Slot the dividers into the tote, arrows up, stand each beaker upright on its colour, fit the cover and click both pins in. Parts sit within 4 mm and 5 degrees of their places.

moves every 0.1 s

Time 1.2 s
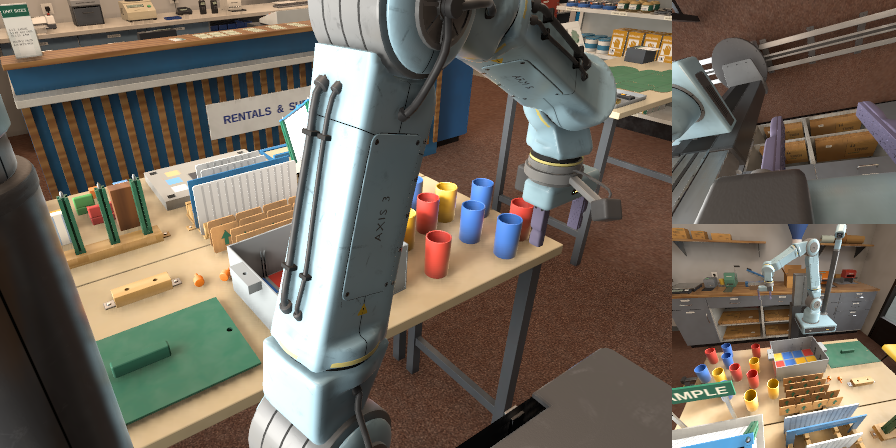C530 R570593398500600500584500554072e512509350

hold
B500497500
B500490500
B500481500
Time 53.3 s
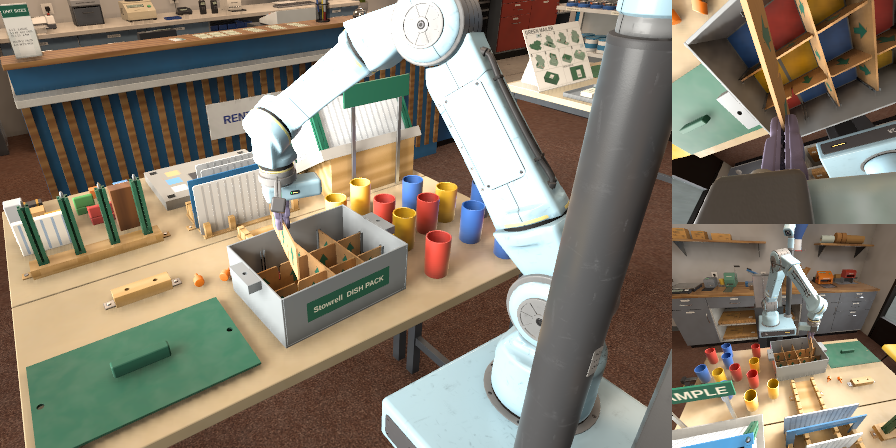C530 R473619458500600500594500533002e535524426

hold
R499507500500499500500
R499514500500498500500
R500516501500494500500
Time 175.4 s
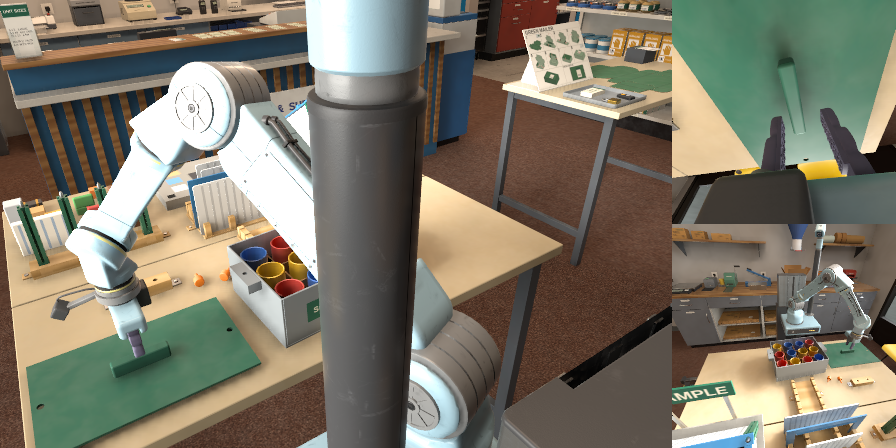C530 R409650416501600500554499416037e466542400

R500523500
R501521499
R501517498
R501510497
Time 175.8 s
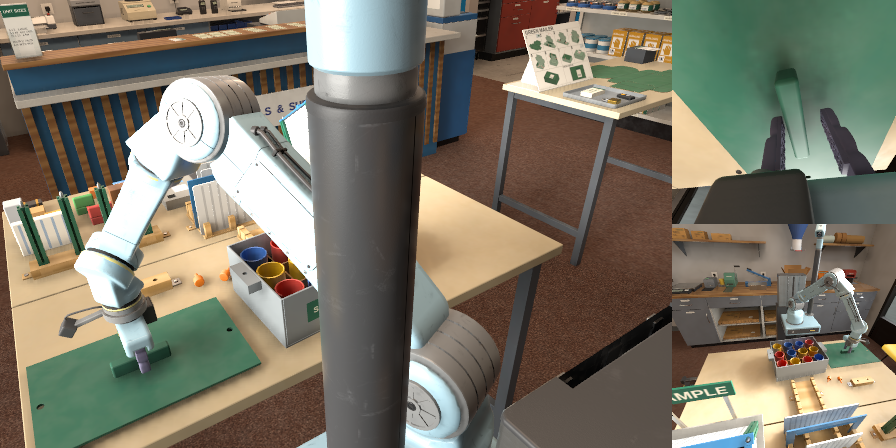C530 R410659415500600500554501416037e462546401

hold
hold
R500500501
R500500501500500500463
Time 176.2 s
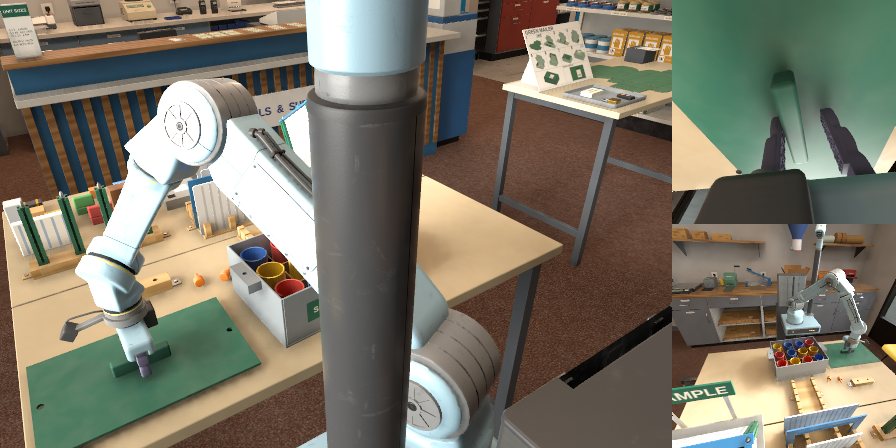C530 R410660415500600500554501416037e462547401

hold
R500500500
hold
hold
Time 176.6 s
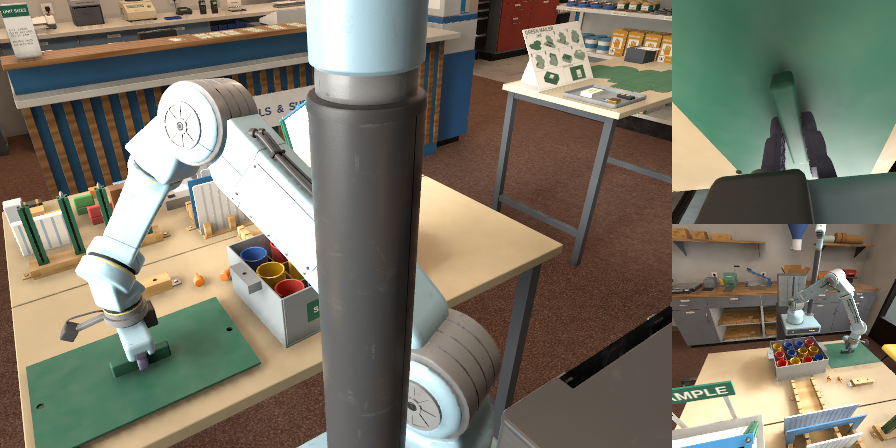C530 R410660415500600500554500416018e462547401

hold
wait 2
R500494500
R500486500
R500474499
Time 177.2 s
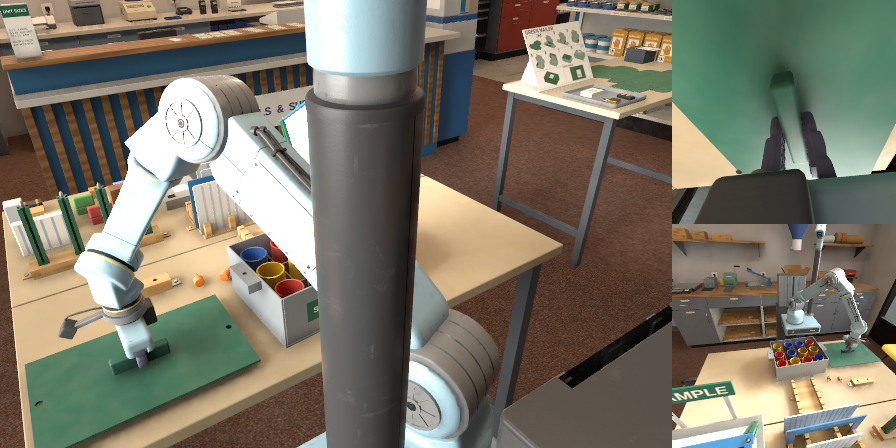C530 R410658415500600500554501416018e463545401

R500464500e516482496
R500456500
R501451500
R502449500
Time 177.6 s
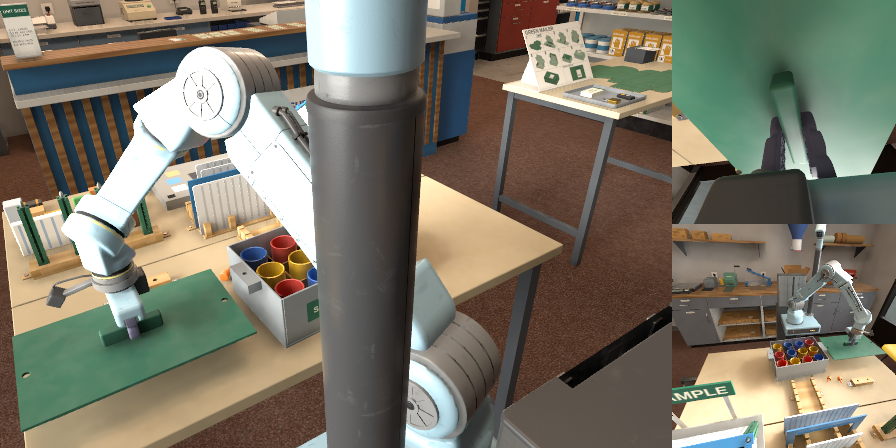C530 R410639415500600501554501416018e471536398

R506452504
R520469514
R534486524
R541497529499499500500e528491512
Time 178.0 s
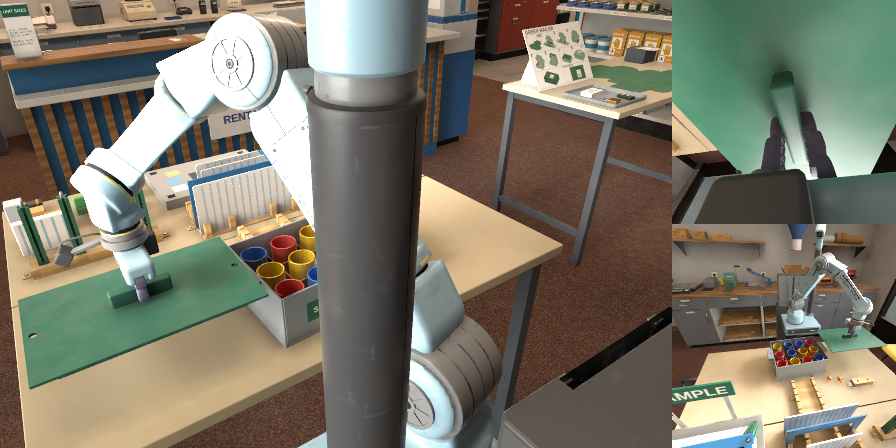C530 R418626421500600501555501416018e481528396

R542499529e528492513
R542500529500499500500e525493510
R543500530e524494509
R542500529e523495509
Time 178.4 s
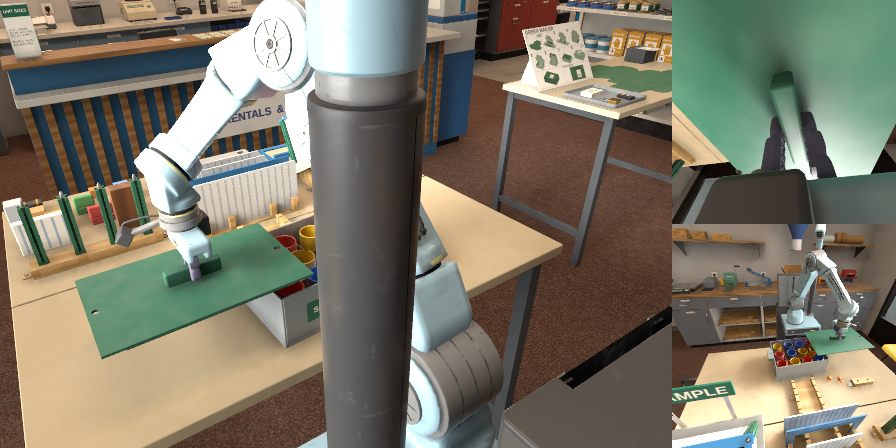C530 R437626434499600500556501417018e493525401

R542500529500500499500e523496509
R542500529500499500500
R542500530500499500500
R542500529
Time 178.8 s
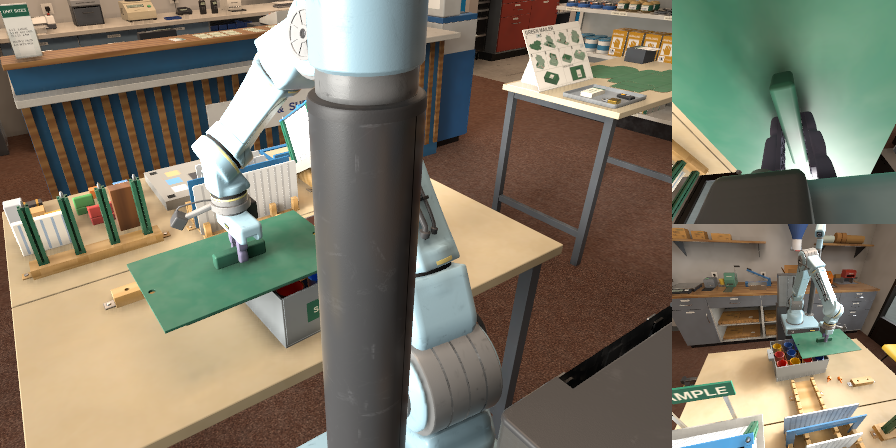C530 R455626448499600500557501418018e503523405

R542500529
R542500529500499500500
R541500529
R541500528e522504511
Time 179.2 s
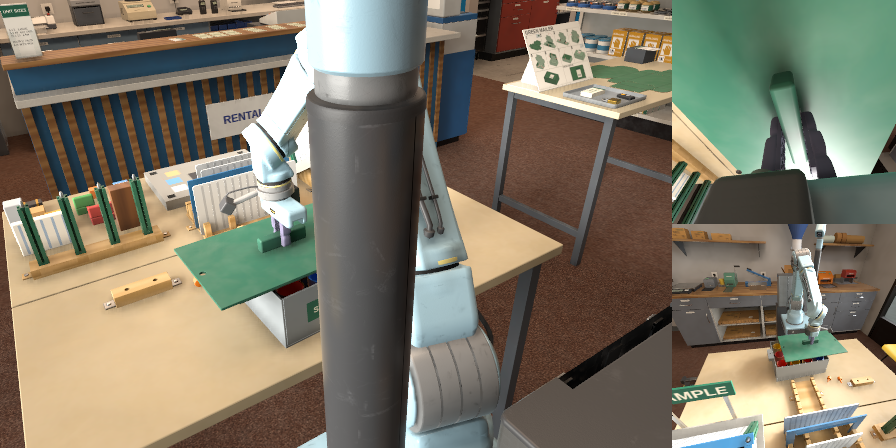C530 R471626459499600500558501419018e512524410

R537500525e521504511
R528499520500499500500
R517499512
R508500505
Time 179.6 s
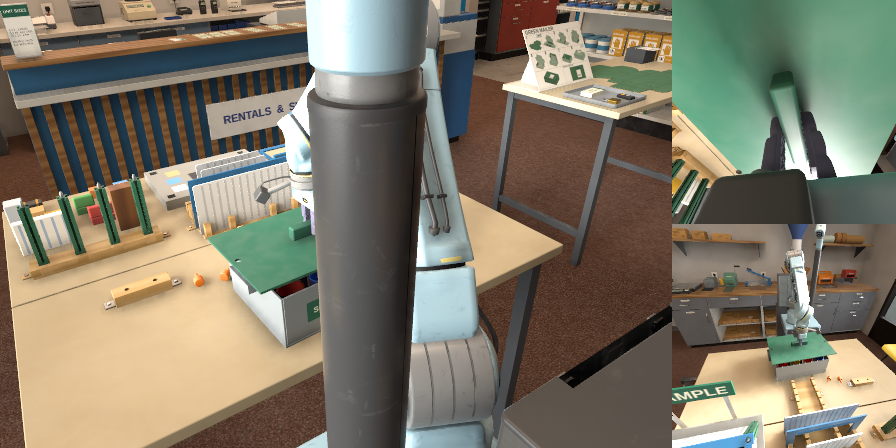C530 R486627470499600500559501419018e519525414

hold
R500499500
hold
R500499500
R500501501501500499500
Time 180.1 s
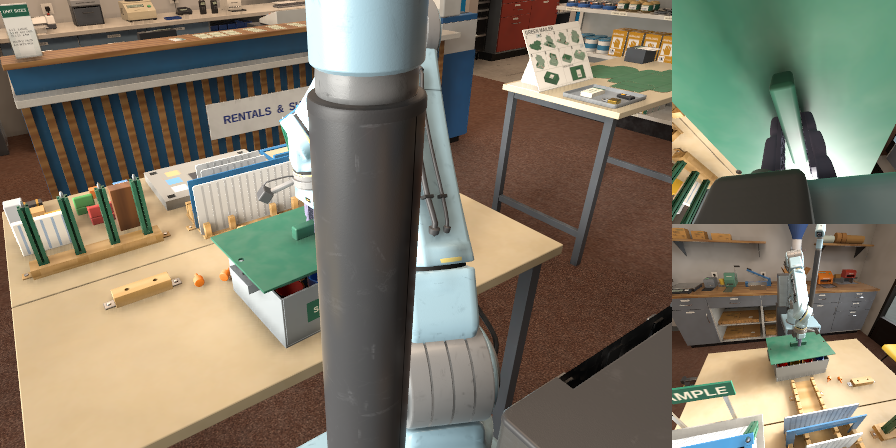C530 R487627470499600500559501419018e519525414

R500502501
R501504501500500499500
R502506501500500499500
R501508501
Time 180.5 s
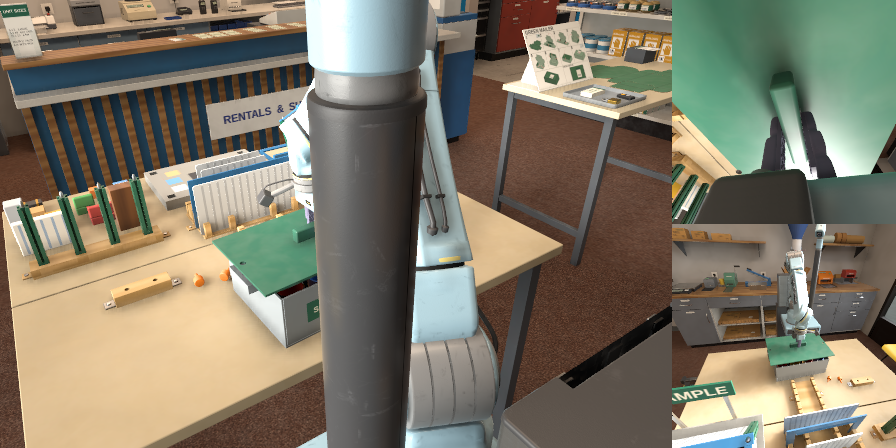C530 R487628471501600501559500419018e518526415

R500509500
R500509500
R500507500
R500505500
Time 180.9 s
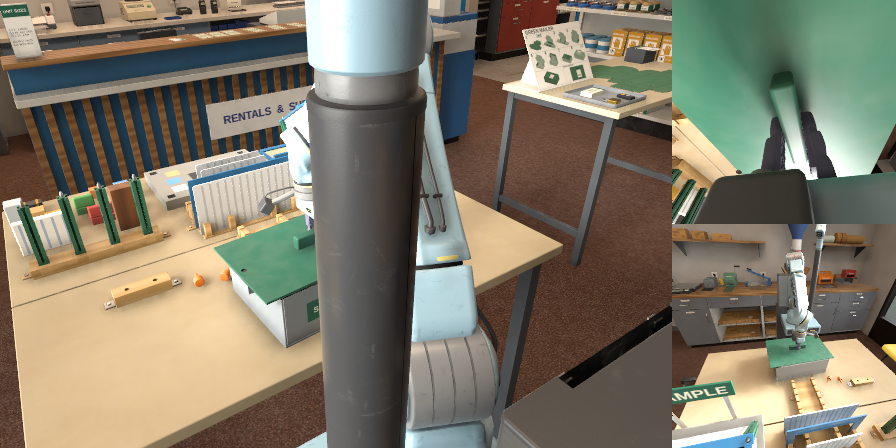C530 R487633471501600501559501419018e517528417

R500504500
hold
hold
R500502500500500499514
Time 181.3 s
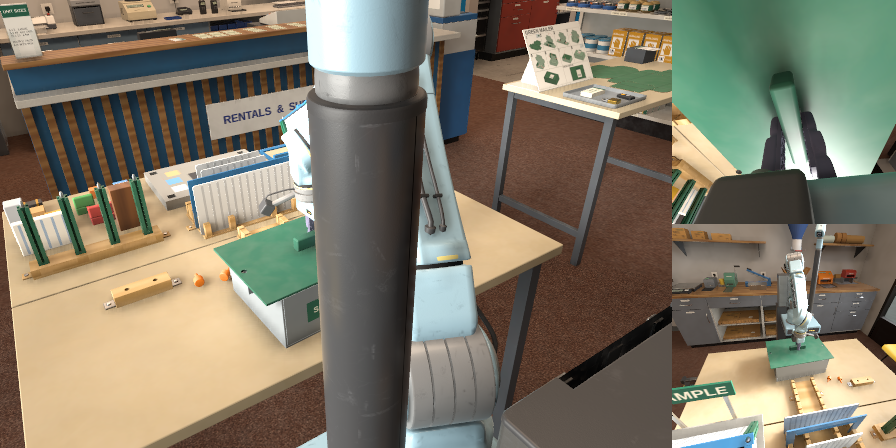C530 R487634471500600501559501419018e517528417

hold
hold
hold
hold
hold
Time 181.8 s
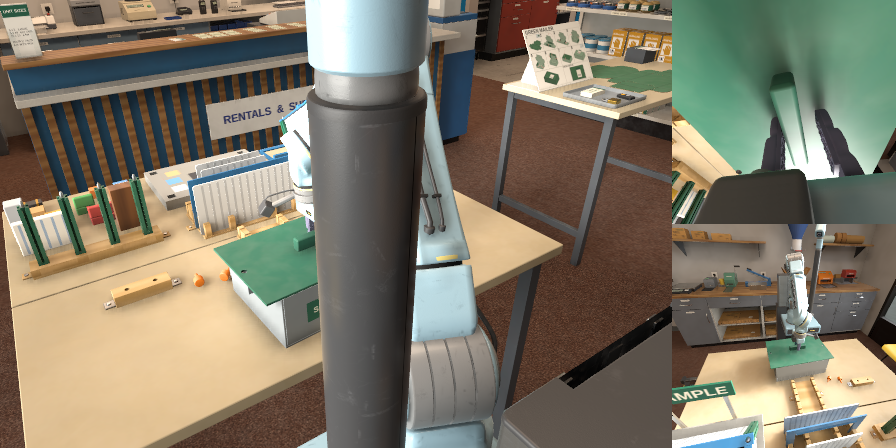C530 R487634471501600501559500419032e517529418

R500493501
R499486501500500500492
R499479500500499501500
R497476501499497502488
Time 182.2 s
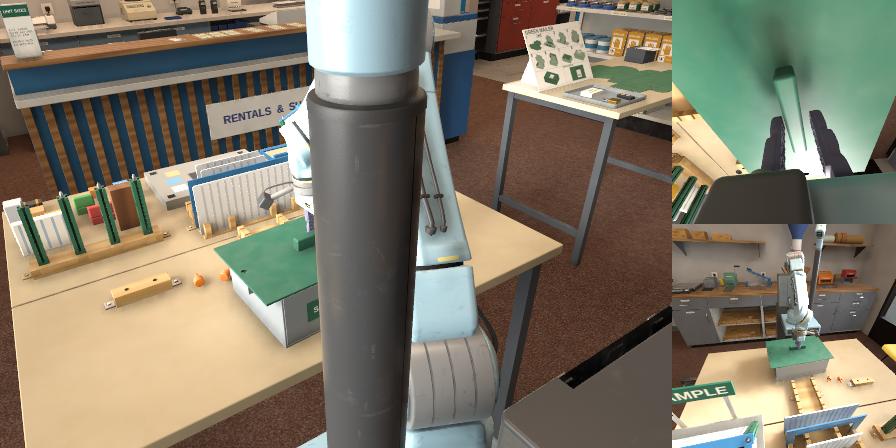C530 R486629471500600501559501420024e518526415

R486483504496492503500
R472491508494487504500
R463498511492485505500
R460500512492485505500
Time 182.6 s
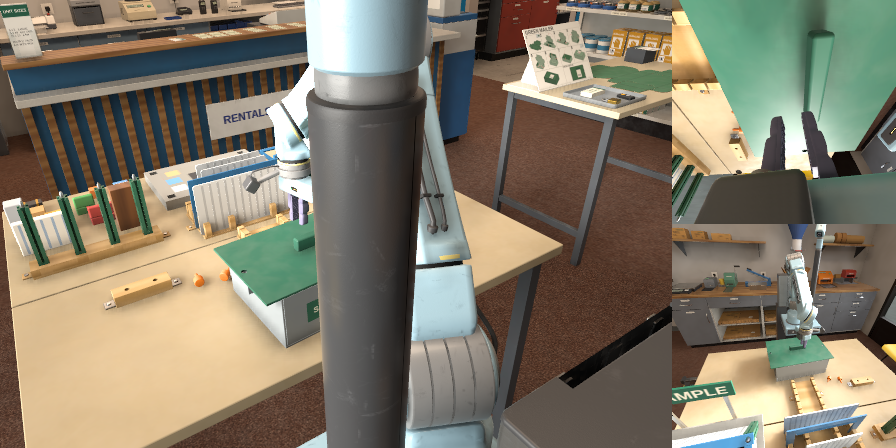C530 R476623474495600492572498431019e517530419

R460501513492485505500
R459501512492485506500e487530528
R461500512492485506500
R461500512492485505500
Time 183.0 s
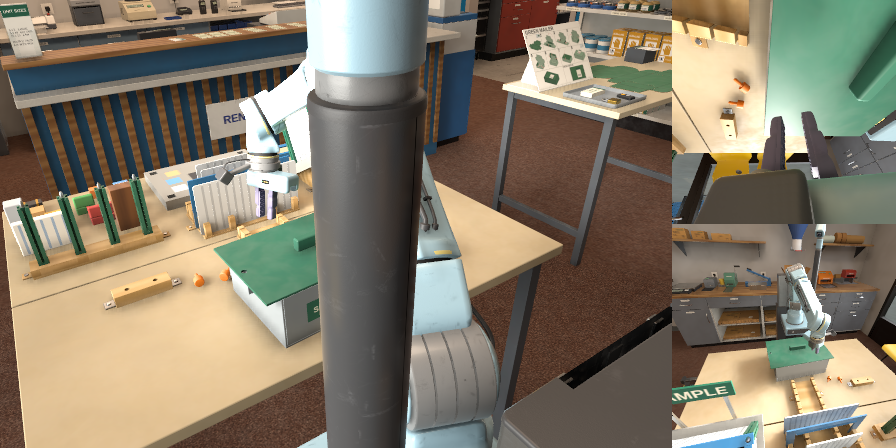C530 R458623479491597478586497450019e510543431

R459500511492485505500
R460501512492486505500
R466505511493487505500
R470510509494488504500
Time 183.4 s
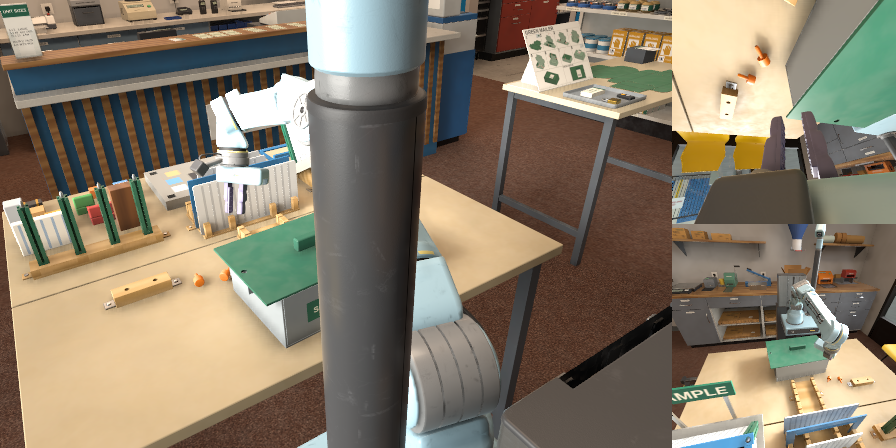C530 R442624484491593465595498470019e496561440

R475517507495491503500
R483534505497494502500
R493546503
R498549502500499501500
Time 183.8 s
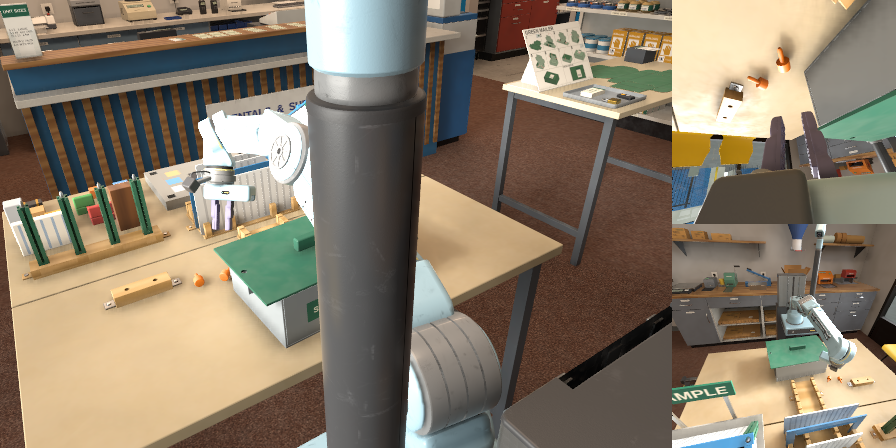C530 R434638486492591459598499480019e487578443

R499544500
R500532500
R500518500
R501507500
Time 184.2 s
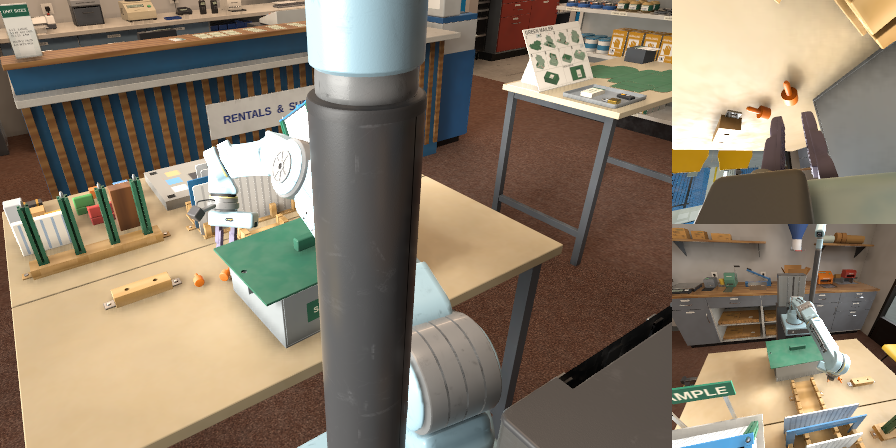C530 R434652486491591459598500480019e487585445

hold
hold
hold
R500505501
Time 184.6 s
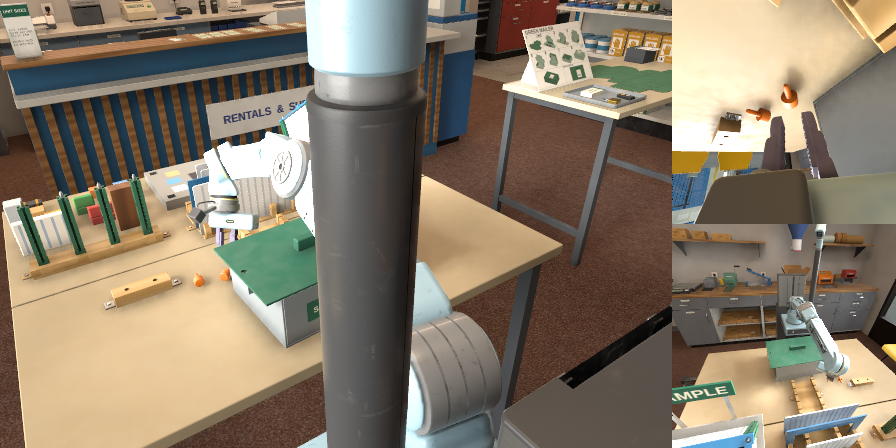C530 R434652486491591459598500480019e487585445

R500510500500499500500
R500515500
R500517500500499500500
R500516500
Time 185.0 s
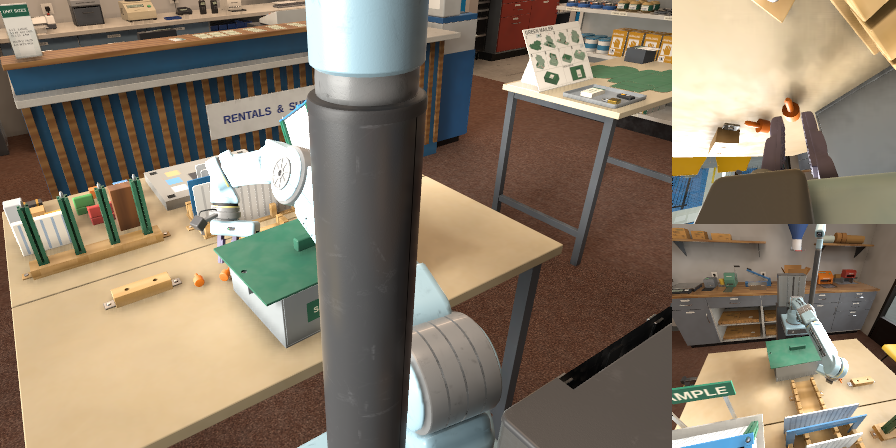C530 R434658486492591459598500481019e487588446

R501513500e502510504
R502510500
R502508500
R501503500
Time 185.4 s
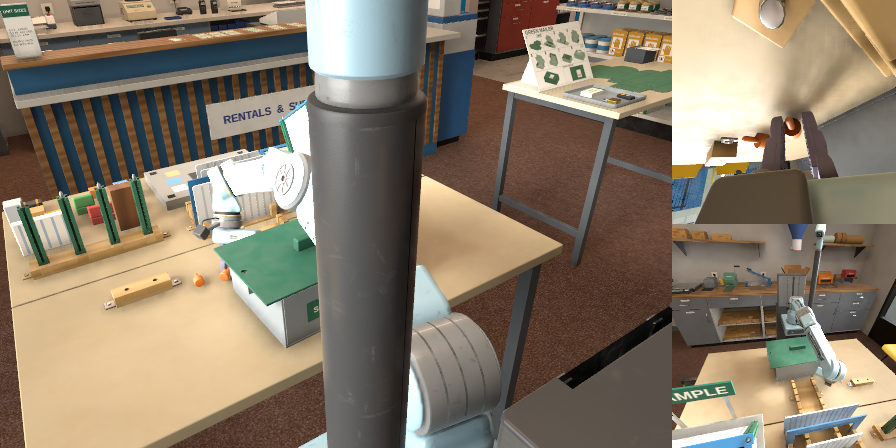C530 R435663486492591459598500481019e487591447

R501501500
R500500500500500500482
hold
hold
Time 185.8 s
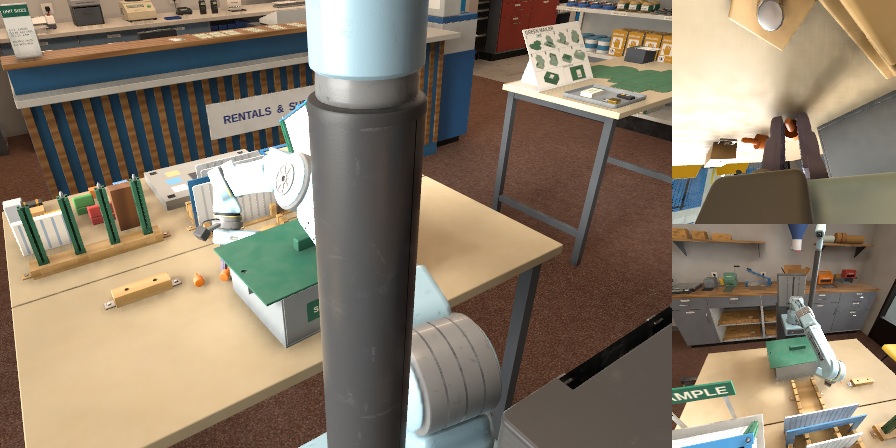C530 R435663486492591459598500481008e488591447

hold
hold
hold
hold
hold
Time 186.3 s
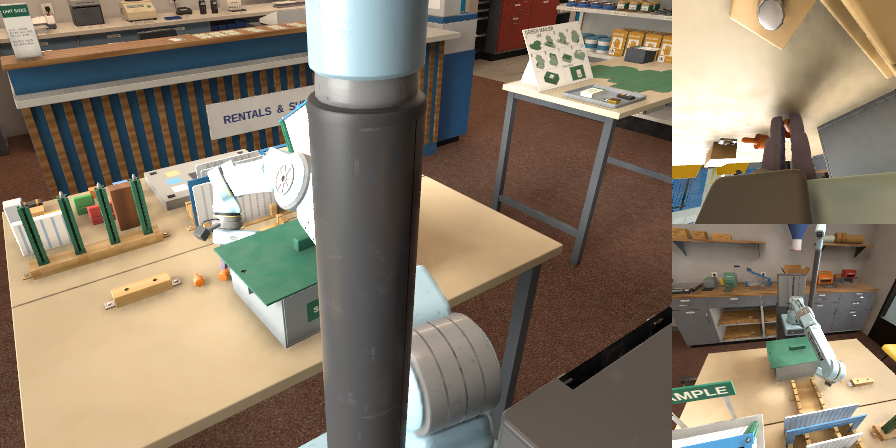C530 R435663486492591459598500481007e488591447

R500492500
R500482499
R498468497
R493461493
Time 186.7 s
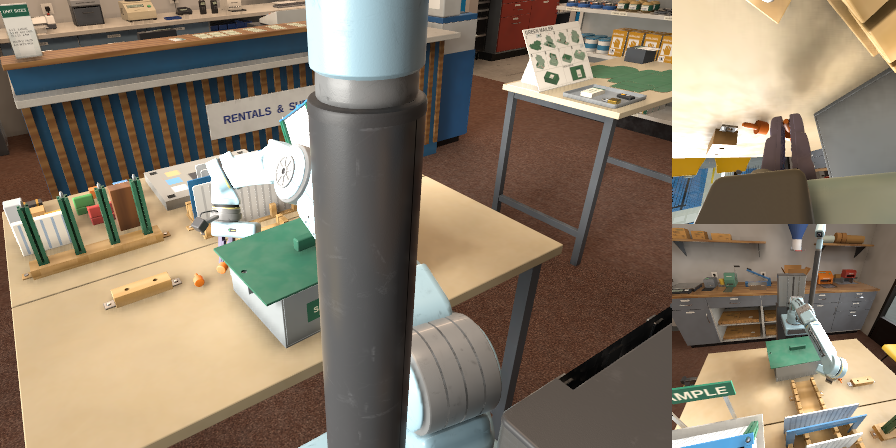C530 R434656486492591459598500481007e488586446

R479472481
R467491469
R460500464
R461500464
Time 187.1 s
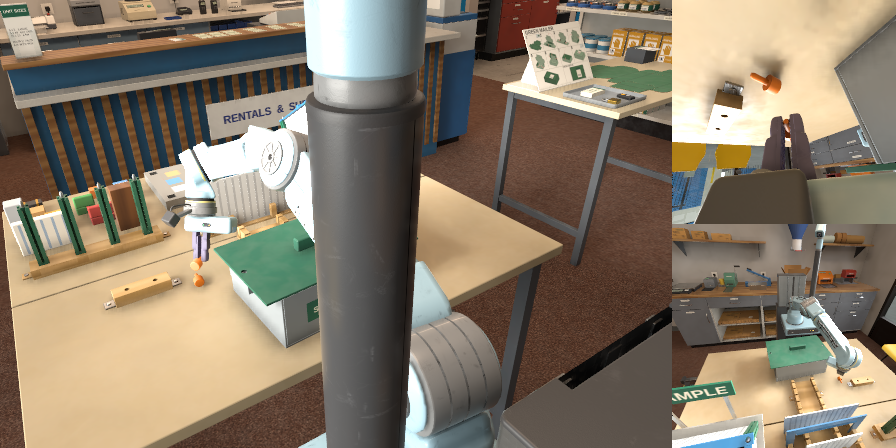C530 R422648474492591459598500481007e482578441

R460502464e480498489
R463508467
R477524478
R491537491
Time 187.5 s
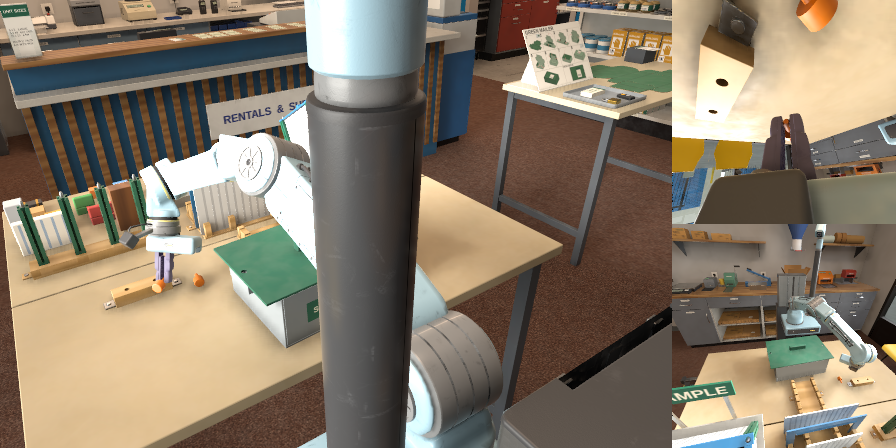C530 R407653460492591459598500482007e474580436

R499534499
R500521500500500500500
R500509500
R500503501
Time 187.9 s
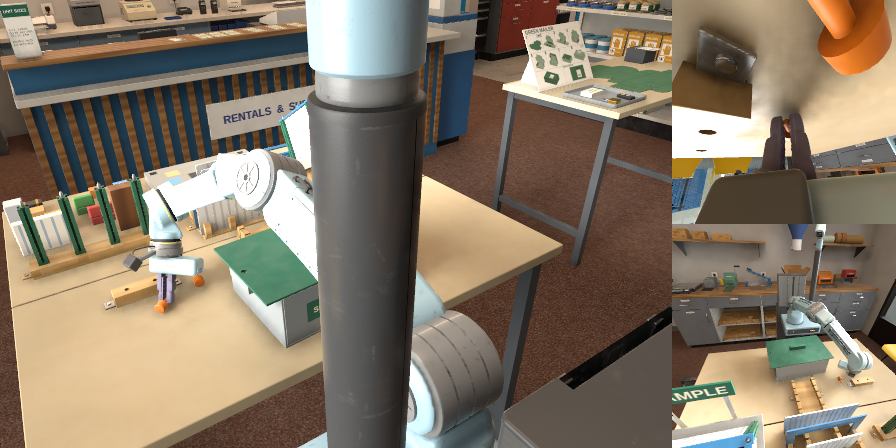C530 R407663459492591459598500481007e473586437

hold
hold
R500501500500500500511
hold
hold
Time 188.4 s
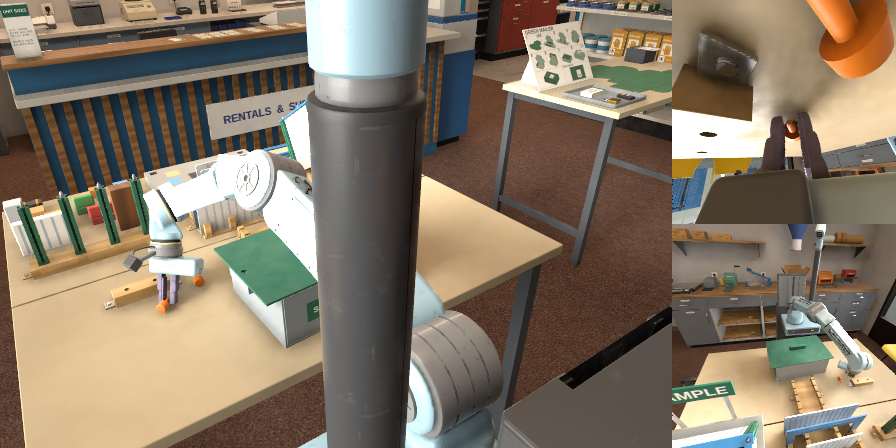C530 R407664460492591458598500481014e473586438

hold
hold
hold
hold
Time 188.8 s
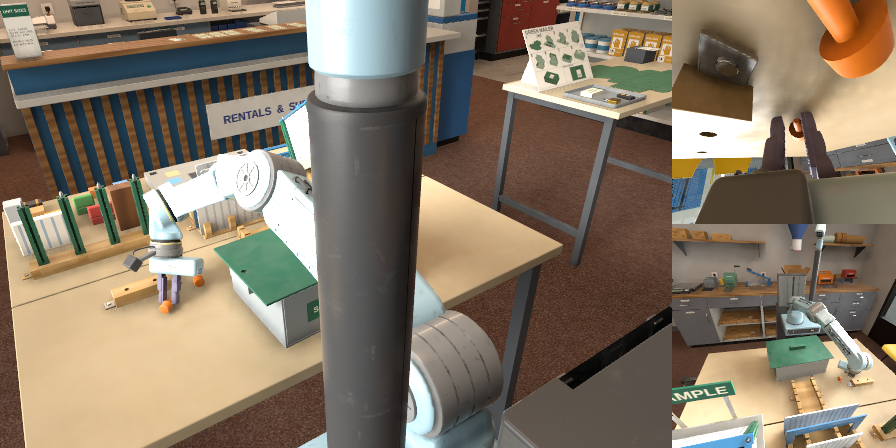C530 R407664460492591459598500481018e473586437

R499493501
R499486502
R499483501502500499500
R499483500505500499504
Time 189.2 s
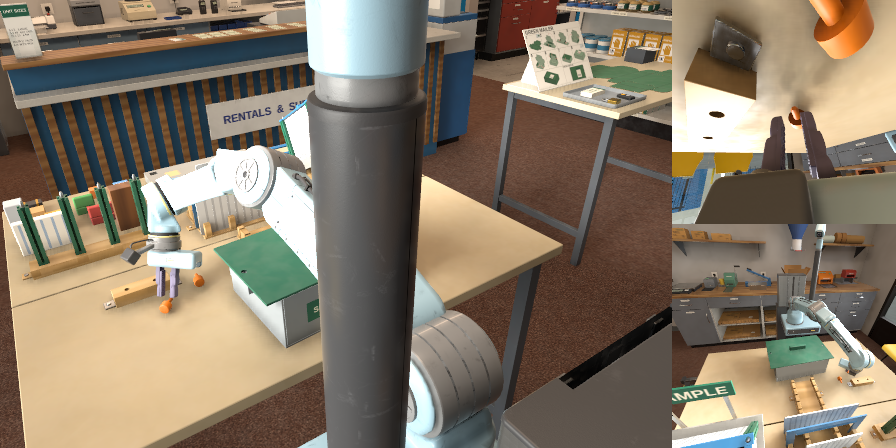C530 R407660460492591459598500481018e473583437

R498488497510500498500
R498494495514500497507
R497498494517500497500
R497498495518500496503e494475484
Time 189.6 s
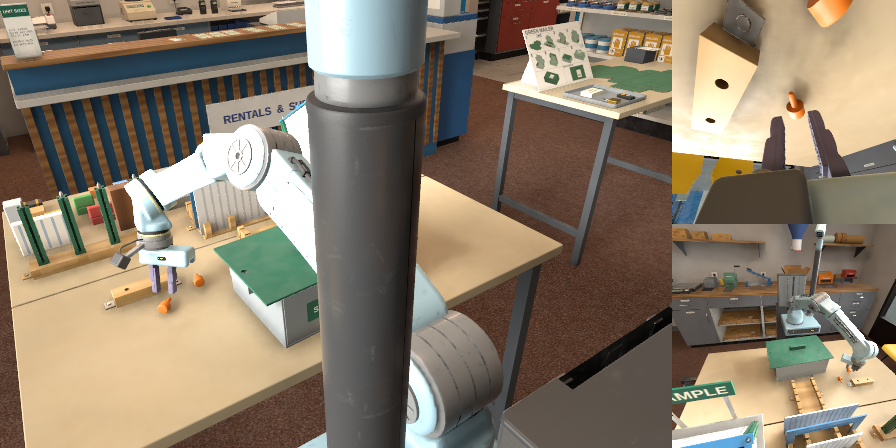C530 R406656459495597475598500481025e472571431

R497497494518500496500e491477482
R496497494517500496503
R497497494517500496500
R497497494516500497500
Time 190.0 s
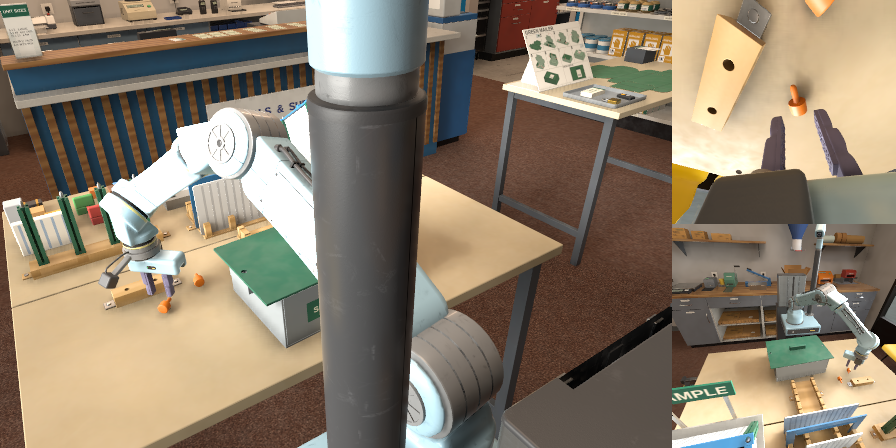C530 R404655456500600501598500481031e467562422

R498497496512500498500
R499498498507500498500
R499500499503500499500
R499500499
